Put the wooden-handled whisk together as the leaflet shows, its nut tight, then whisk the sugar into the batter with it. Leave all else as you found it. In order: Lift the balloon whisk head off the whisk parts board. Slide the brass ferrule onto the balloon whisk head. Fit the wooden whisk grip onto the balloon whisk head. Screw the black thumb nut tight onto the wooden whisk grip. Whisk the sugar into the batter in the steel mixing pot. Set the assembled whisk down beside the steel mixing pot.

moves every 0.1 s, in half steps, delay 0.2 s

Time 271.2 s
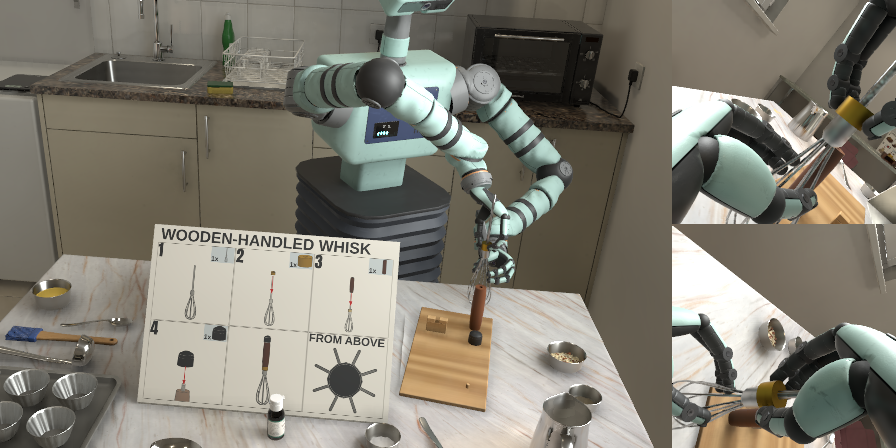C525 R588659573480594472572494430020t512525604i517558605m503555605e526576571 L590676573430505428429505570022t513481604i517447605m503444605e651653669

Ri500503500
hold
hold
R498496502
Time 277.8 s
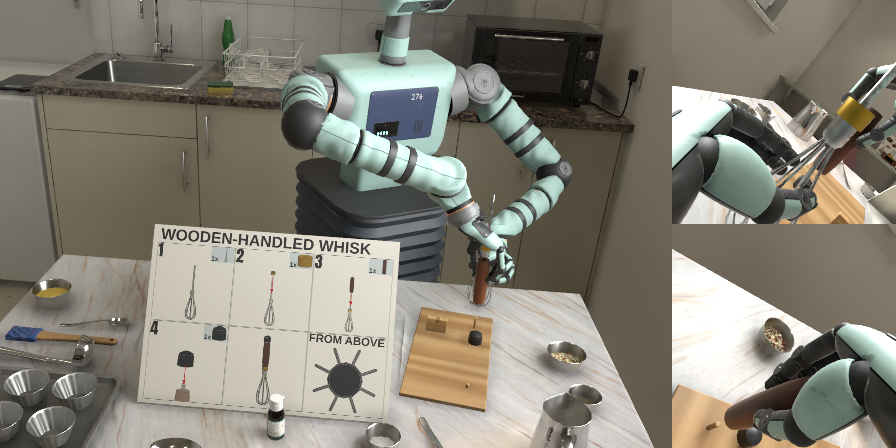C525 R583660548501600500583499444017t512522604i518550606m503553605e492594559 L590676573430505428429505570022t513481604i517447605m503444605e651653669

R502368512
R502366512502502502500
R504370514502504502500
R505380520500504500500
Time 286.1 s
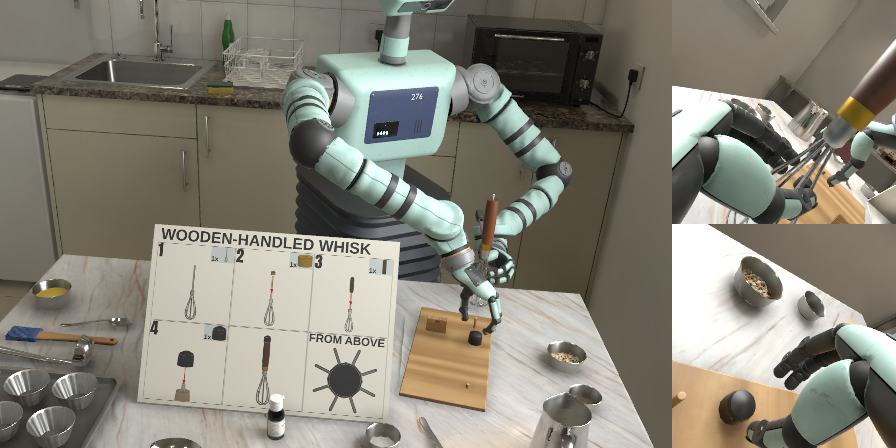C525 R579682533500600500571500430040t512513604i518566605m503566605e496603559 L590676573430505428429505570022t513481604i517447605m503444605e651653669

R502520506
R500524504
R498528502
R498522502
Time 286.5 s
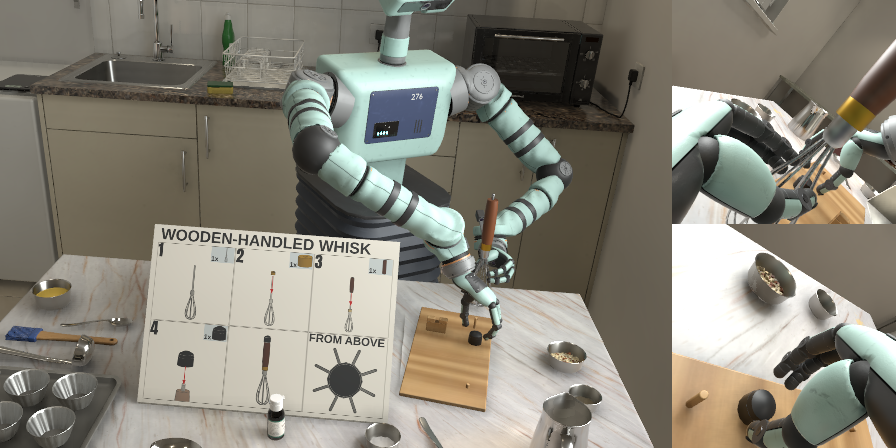C525 R580687535500600500572500431040t512513604i518566605m503566605e498606559 L590676573430505428429505570022t513481604i517447605m503444605e651653669

R500512502
R500504502500500500500
hold
R498496502
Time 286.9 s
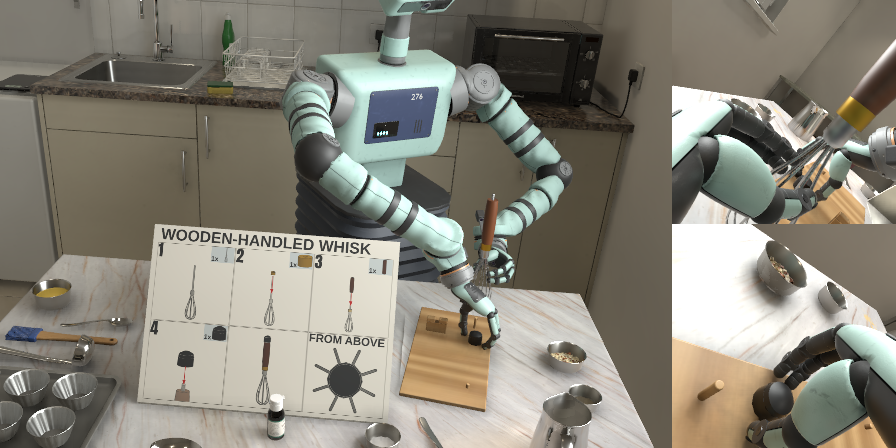C525 R580691535500600500572500431040t512513604i518566605m503566605e499610560 L590676573430505428429505570022t513481604i517447605m503444605e651653669

hold
Rt500503500i500498500m500498500 Lt502486497i500507498
Rt500506500i500495500m500495500
hold
Rt500505500i500496500m500495500
Rt500504500i500496500m500495500
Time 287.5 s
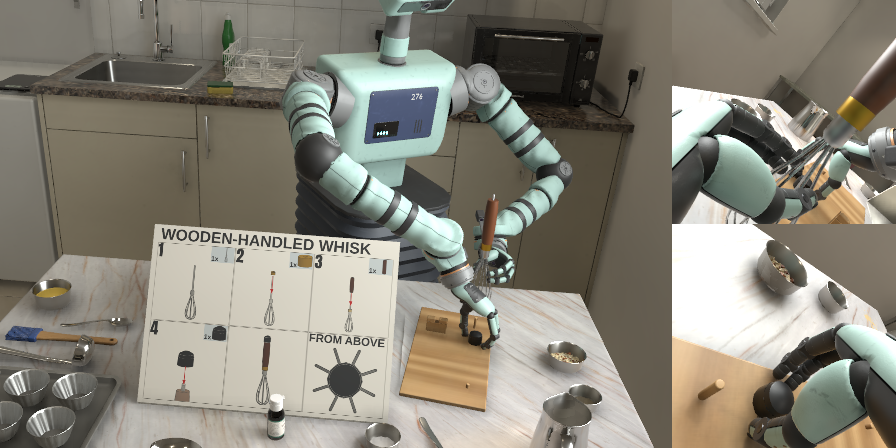C525 R580691535500600500572500431034t513516604i518563605m503563605e499610560 L590676573430505428429505570022t513481604i518447605m503444605e651653669

Rt500504500i500496500m500495500
Rt500504500i500496500m500495500
Rt500504500i500496500m500495500
Rt500502500i500496500m500498500
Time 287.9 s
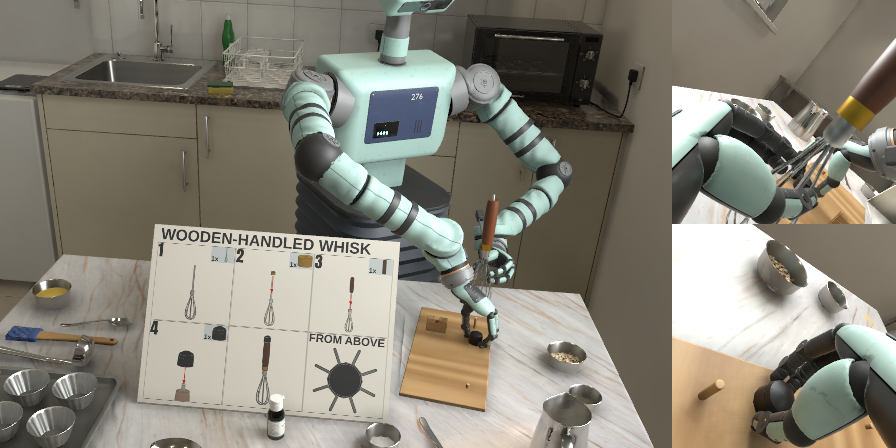C525 R580691535500600500572500431024t513521605i518558605m503557605e499610560 L590676573430505428429505570022t513481604i518447605m503444605e651653669

Rt500499500i500496500m500501500
Rt500504499i499500500m501499499
Rt501509498i500498499m501497499
R498494502t501510498
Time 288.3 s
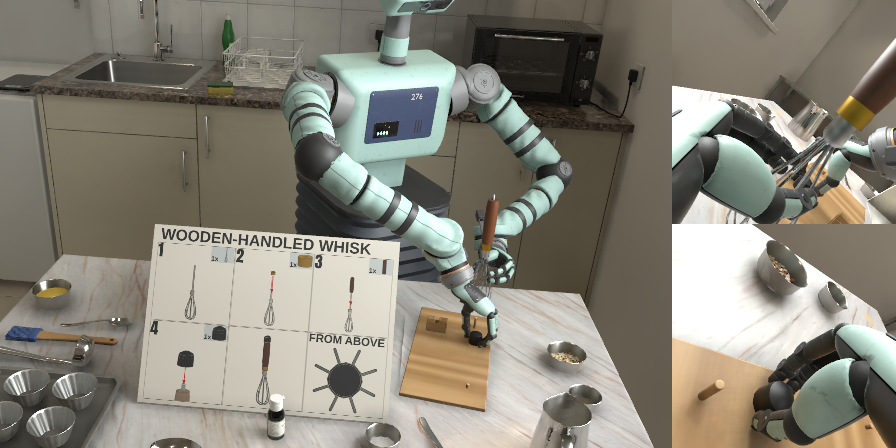C525 R580691535500600500572500431022t513521605i518555605m503556605e499610560 L590676573430505428429505570022t513481604i518447605m503444605e651653669

R498480502i500496499
R500460502t500507498m500496499
R500432504
R500408508500498500500
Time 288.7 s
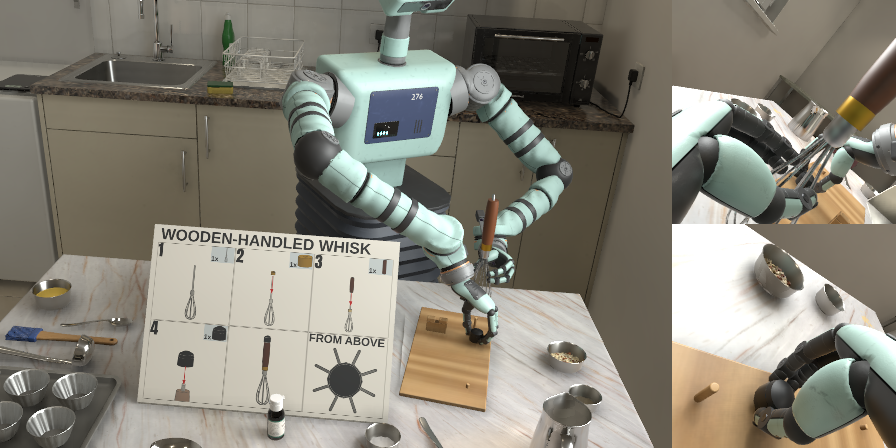C525 R580689535500600500572500431020t513523604i518556605m504556605e498609560 L590676573430505428429505570022t513481604i518447605m503444605e651653669

R501402518500494500500
R503400526500490500500t500509498i500495499m500496499e484442502
R505388532502486502500t500510498m500495499
R507376536502484502500i500494498m500495498
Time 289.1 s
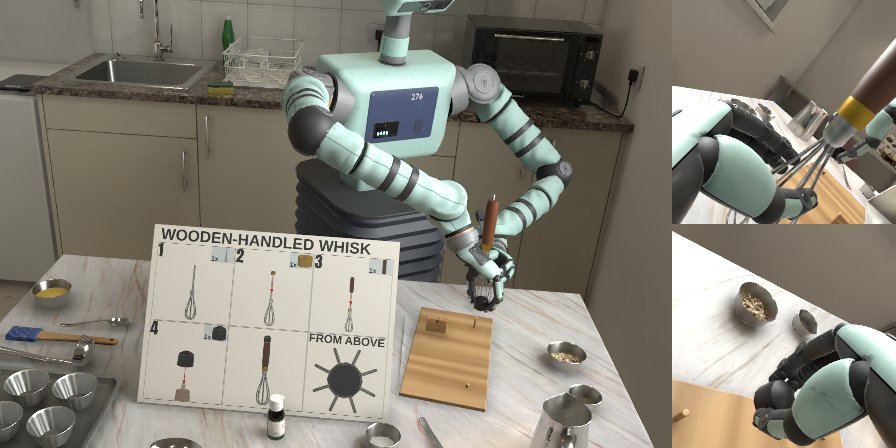C525 R581670538501600499574499433020t513523604i518556605m504555605e496597559 L590676573430505428429505570022t513481604i518447605m503444605e651653669

R507372540500484500500
R507372542500484500500t501510497
R509376542502484500500t501511497
R509386548502480500500
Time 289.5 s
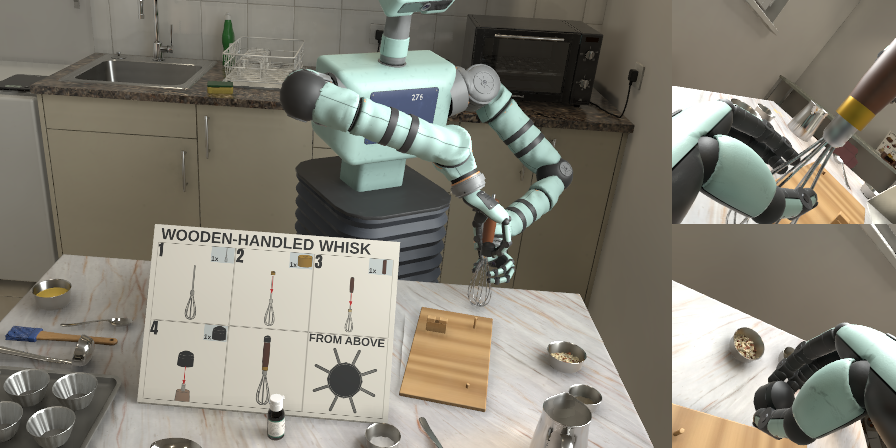C525 R582643545500600499581499442019t513523605i518555605m503555605e491581561 L590676573430505428429505570022t513481604i518447605m503444605e651654669

R512412560502474500500
R516442575502470502500
R517474583500466502500
R516494583500466500500
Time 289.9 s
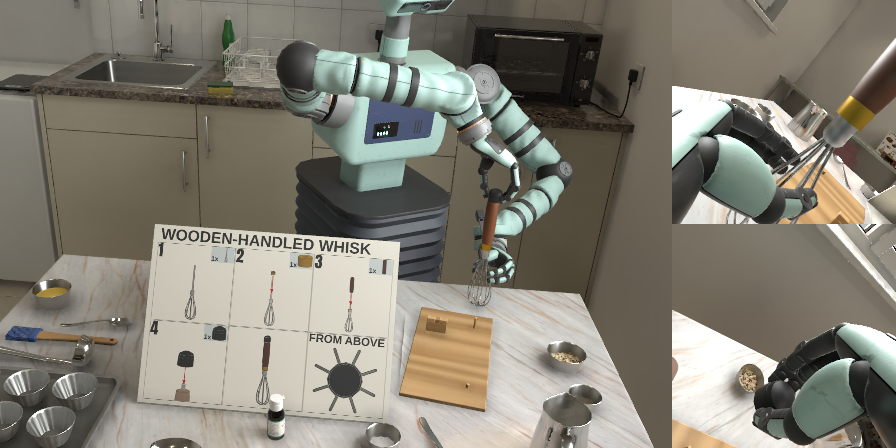C525 R585622557500600500590500456019t513523604i518555605m503555605e489569565 L590676573430505428429505570022t513481604i518447605m503444605e651654669

R512500564502474498500
R507500540502484500500
R501500520500492500500
hold
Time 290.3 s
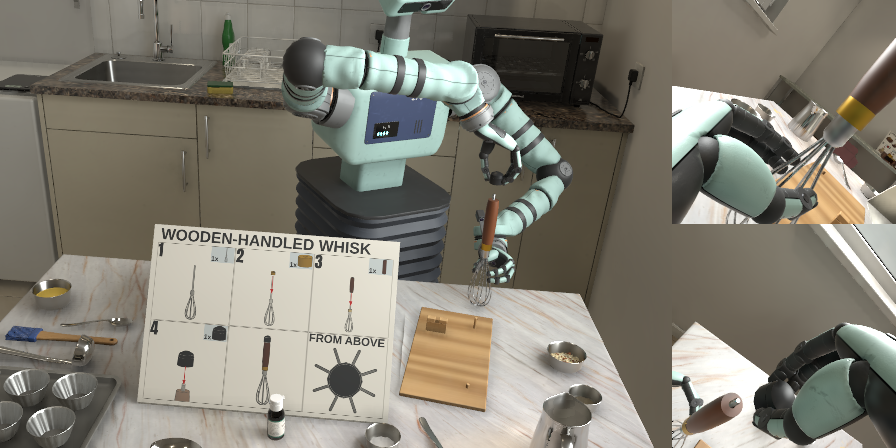C525 R588621572500600500597500477019t513523604i518555605m503555605e492568566 L590676573430505428429505570022t513481604i518447605m503444605e651654669

hold
hold
R498500502
R500506504
R500512504
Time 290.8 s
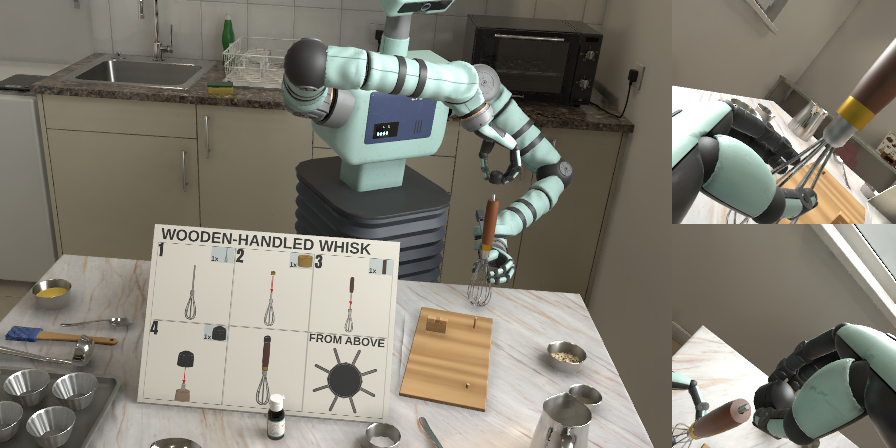C525 R588621573500600500598500479019t513523604i518555605m503555605e493568566 L590676573430505428429505570022t513481604i518447605m503444605e651654669

R498516504
R498516504
R498514504
R498510504
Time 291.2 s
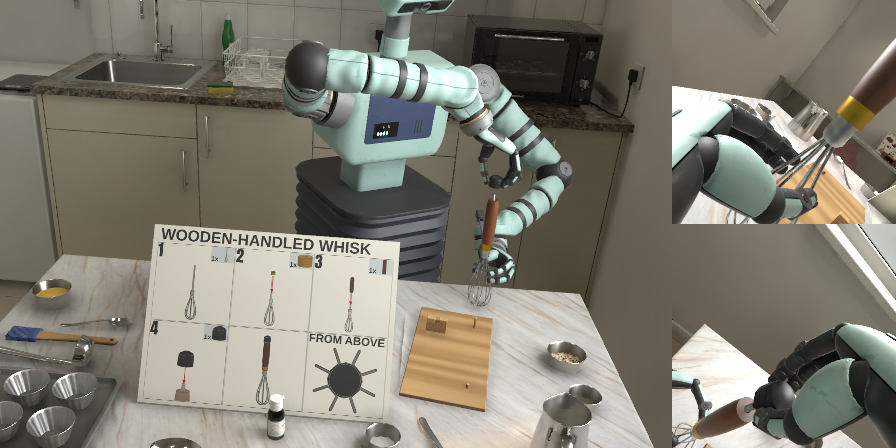C525 R588624574500600500598500479019t513523604i518555605m503555605e493569565 L590676573430505428429505570022t513481604i518447605m503444605e651654669

R498506502
R498506502
R498510502
R498510502
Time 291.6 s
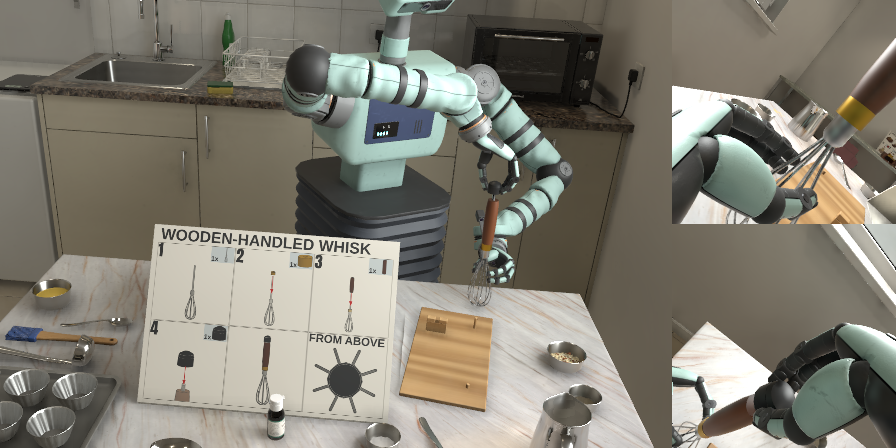C525 R588627574500600500598500479019t513523604i518555605m503555605e494571565 L590676573430505428429505570022t513481604i518447605m503444605e651654669

R498510502
R498506502
R500502502500502500500
R500500502500520500500
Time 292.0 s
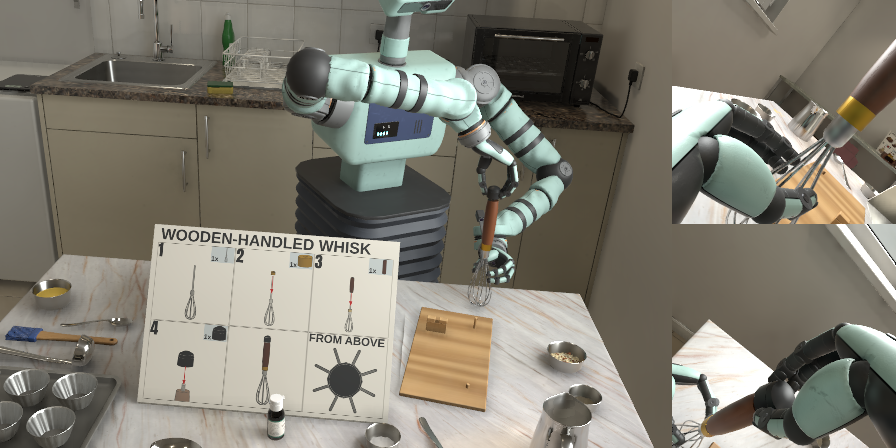C525 R588630574500600500598500479019t513523604i518555605m503555605e494572564 L590676573430505428429505570022t513481604i518447605m503444605e651654669

R500500502500544500500
R500500504500572502500
R502498504500596502500
R504498502498608500500
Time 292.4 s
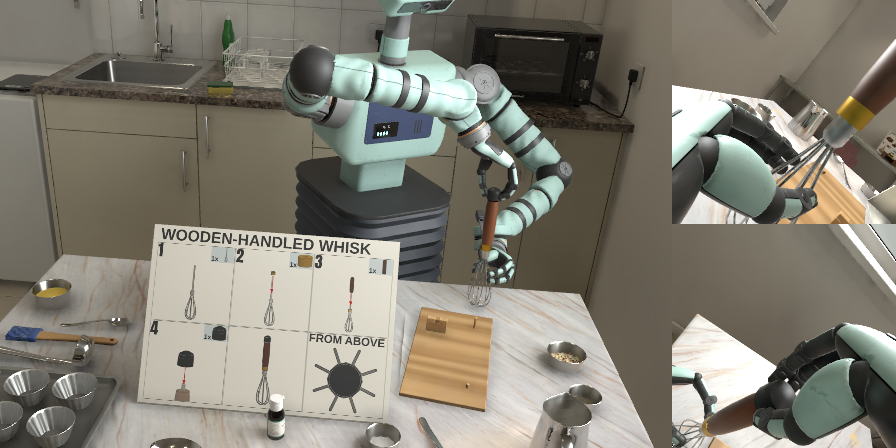C525 R589631574500600500593500463019t513523604i518555605m503555605e496570565 L590676573430505428429505570022t513480604i518447605m503444605e651654669

R502498500498610500500
R502498500498610500500
R500498500498610502500
R500498500498610502500
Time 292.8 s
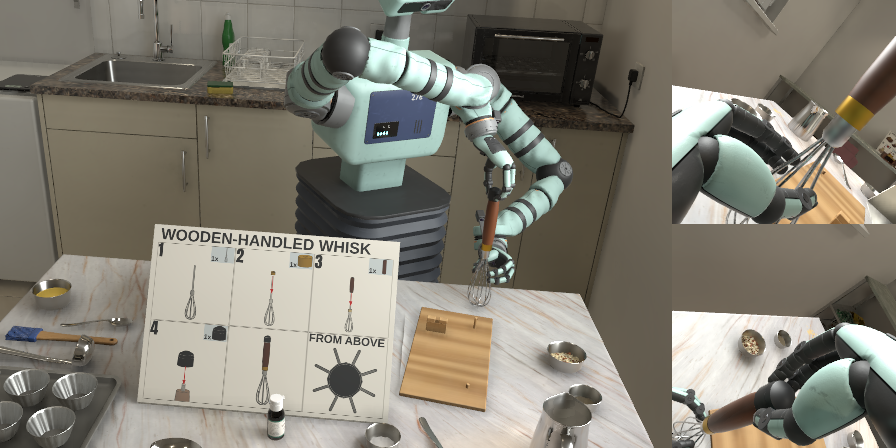C525 R589631574500600501540501409019t513523604i518555604m503555605e512562572 L590676573430505428429505570022t513480604i518447605m503444605e651654669

R500498500498608502500i499496499
R498498500500608502500
R496498500500610500500e561532528
R496500500498608500500
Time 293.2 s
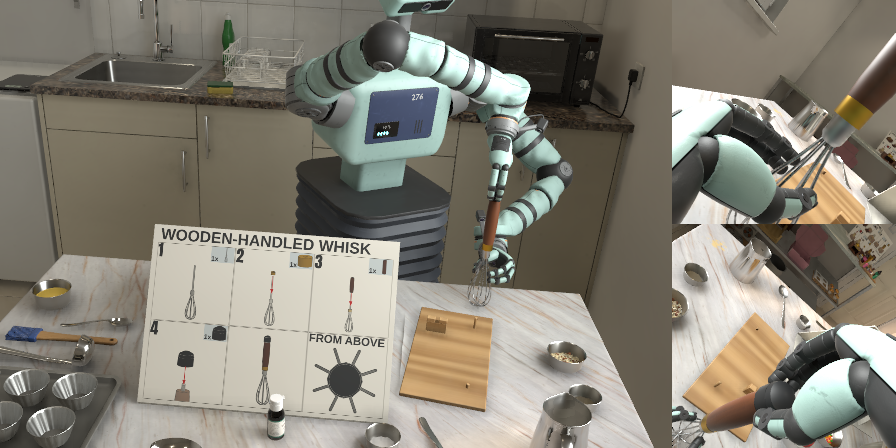C525 R590631573500600501460500409019t513523604i518555604m503555605e530561582 L590676573430505428429505570022t513480604i518447605m503444605e651654669

R496500500500608502500
R494498500500608502500
R494498500500608500500
R494498500500608500500
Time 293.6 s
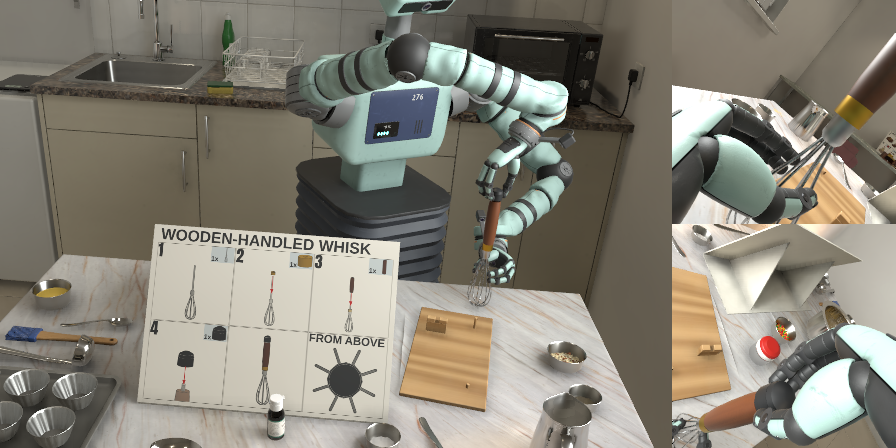C525 R590631573499600501405500469019t513523604i518555605m503555605e542568587 L590676573430505428429505570022t513480604i518447605m503444605e651654669

R494500500500608500500e487552466
R492500500500606500500
R490500502500608500500e446546436
R490502502500608500500e428546432
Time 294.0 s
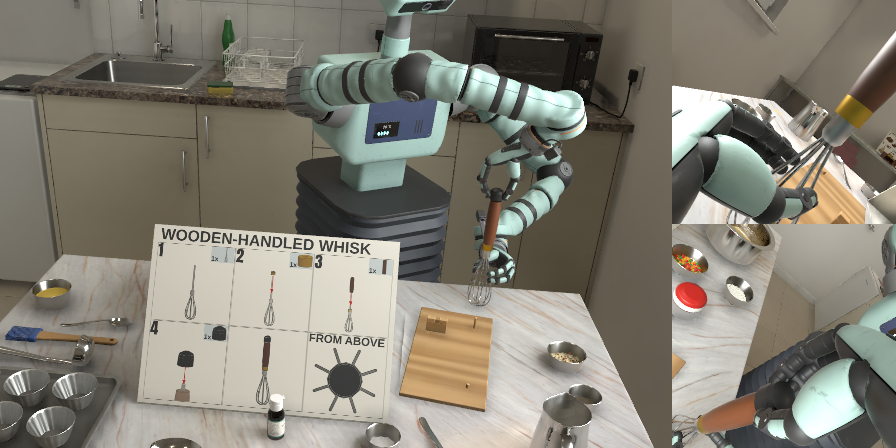C525 R590631572500600501413500549019t512523604i518555605m503555605e543577583 L590676573430505428429505570022t513480604i518447605m503444605e651653669

R492498502500608500500e416558431
R492498502502610500500e406568437
R492498504502610498500e402564449
R494498504500610498500e401560463
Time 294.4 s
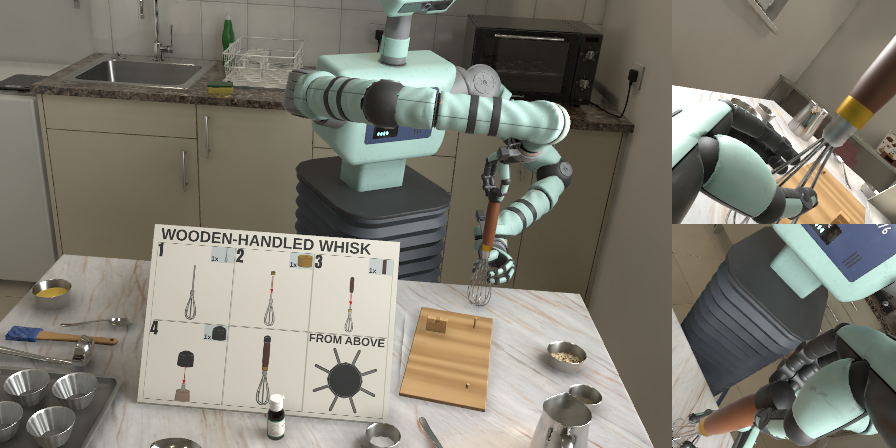C525 R589631572499600499477500597019t512523604i518555605m503555605e527588569 L590676573430505429429505570022t513480604i518447605m503444605e651654669

R496500506500610498500
R498500506500610498500
R500498504500606498500e434536490
R500498504502594496500
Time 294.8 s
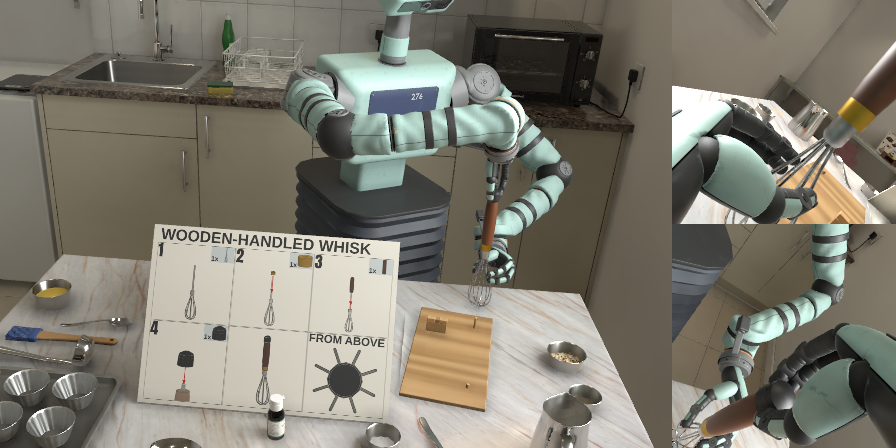C525 R588631573499600499557501582019t512523604i518555605m503555605e507600561 L590676573430505429429505570022t513480604i518447605m503444605e651653669

R500498504500578496500
R500498502500544498500
R498498502500514498500
R498498502
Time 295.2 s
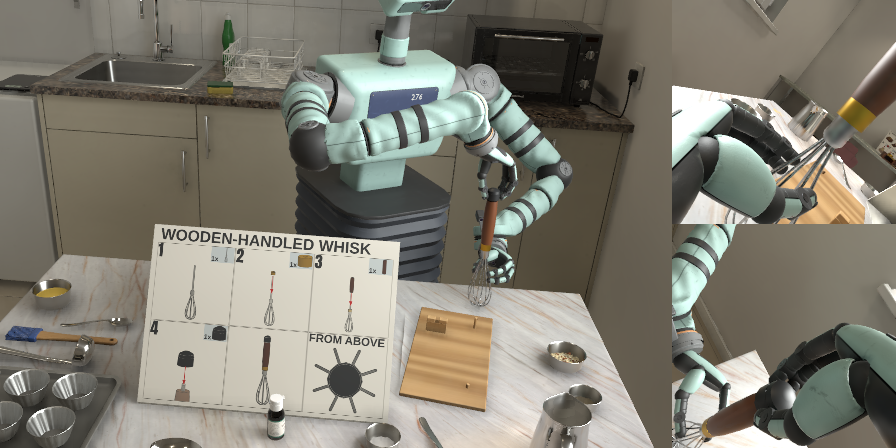C525 R588631574500600500597500525019t512523604i518555605m503555605e496604559 L590676573430505429429505570022t513480604i518447605m503444605e651654669

hold
Rt502508498i500497499
R498498502500496500500t501503500i500499500m500499500
R498498502500488502500t500499500i500501500m500501500
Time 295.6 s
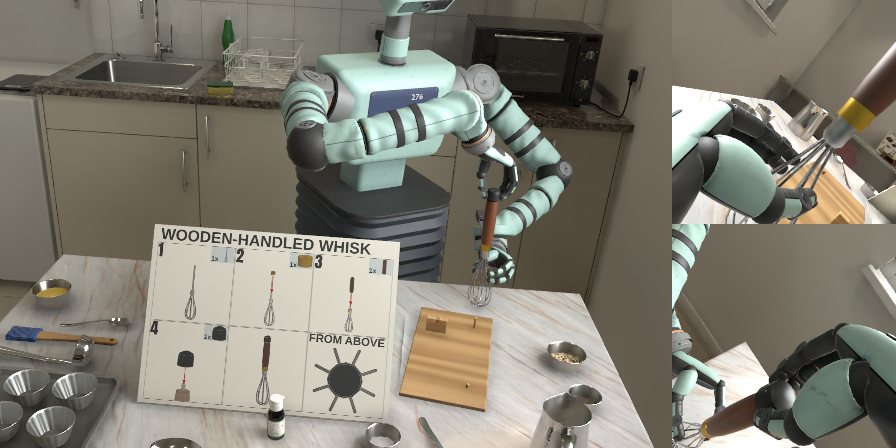C525 R588631574500600500598500519019t512523604i518555605m503555605e495604559 L590676573430505428429505570022t513480604i518447605m503444605e651654669

R500498502500466502500i500501500m500502500
R500498502500440500500t499498500i500502500m500502500
R500498500500414500500t499498500i500502500m500503500
R500498500500394500500t499494500i500505500m500506500
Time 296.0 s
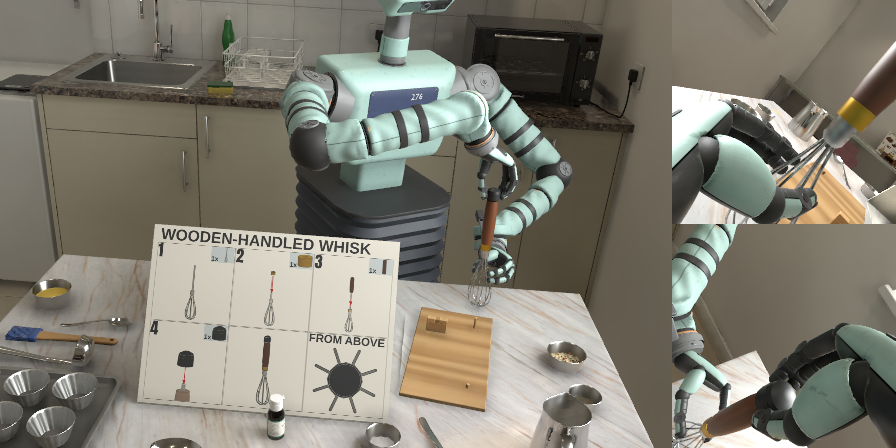C525 R588631574499600500593501538023t513522605i518557605m503557605e496604559 L590676573430505428429505570022t513480604i518447605m503444605e651654669

R500496500500388500500t500495500i500505500
R500494502500386500500
R500494502500386498500
R500496502500386500500
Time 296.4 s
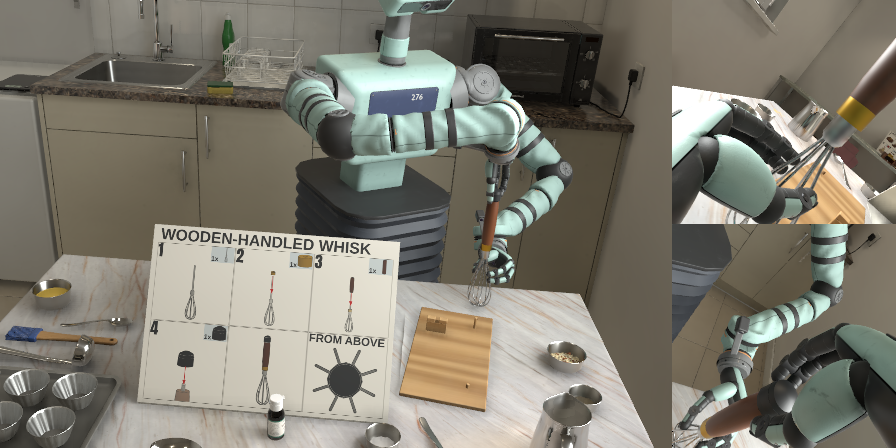C525 R588631573499600500538500593033t512517605i518561605m503562605e509599561 L590676572430505428429505570022t513480604i518447605m503444605e651654669

R500496504498384500500
R498496504498386500500
R498496502496386500500
R498496502496386500500
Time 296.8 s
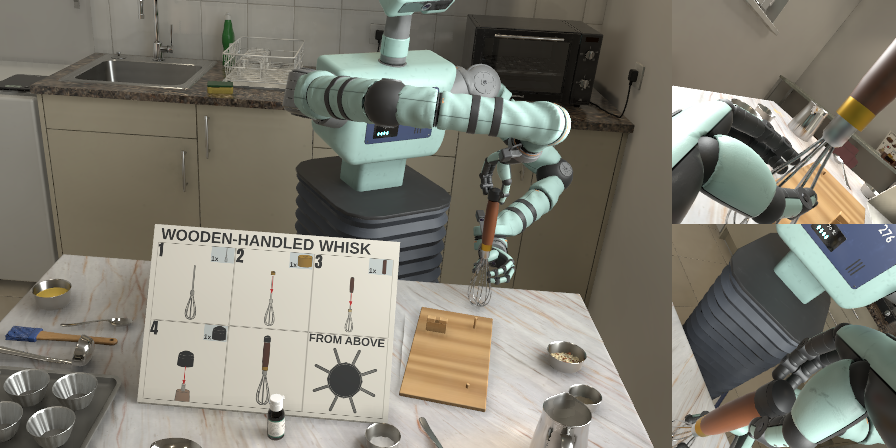C525 R589631573501600501452499588034t512516605i518563605m503563605e531586571 L590676573430505428429505570022t513480604i518447605m503444605e651654669

R496496502496386502500 Lm500507497
R494496500496386502500
R494496498498384500500
R496496500498384500500e478460501
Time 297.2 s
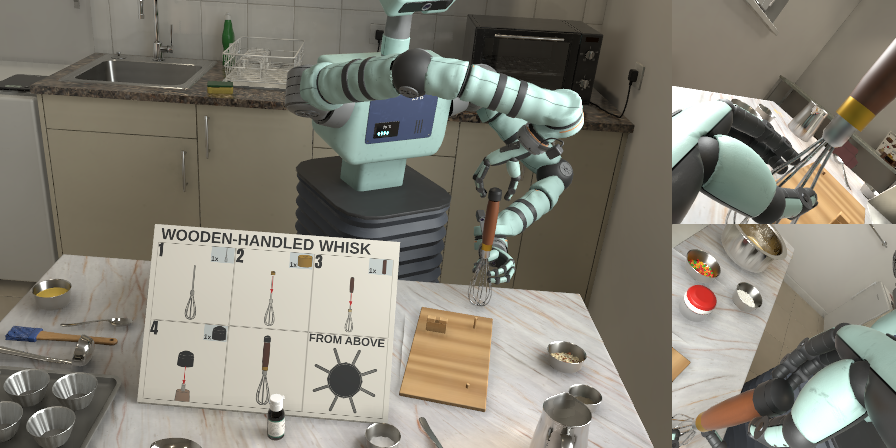C525 R589631573500600501402500521034t512516605i518563605m503563605e543574585 L590676573430505428429505570022t513480604i518447605m503444605e651654669

R496496500498386500500
R496496500500386500500
R498498502500388500500
R498496504500388498500e437482464
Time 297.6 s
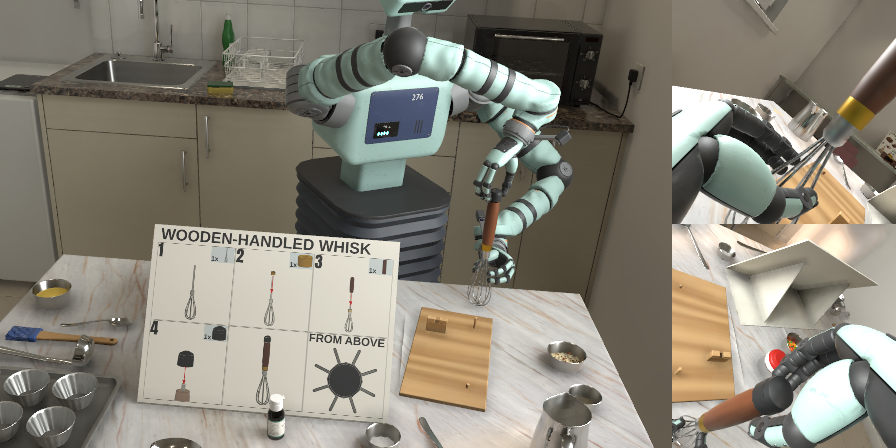C525 R589631573499600500423500436035t512516605i518563605m503563605e538564586 L590676573430505428429505570022t513480604i518447605m503444605e651654669

R498496502500388498500
R496496500500388498500
R496498502502388500500
R496498502502388500500
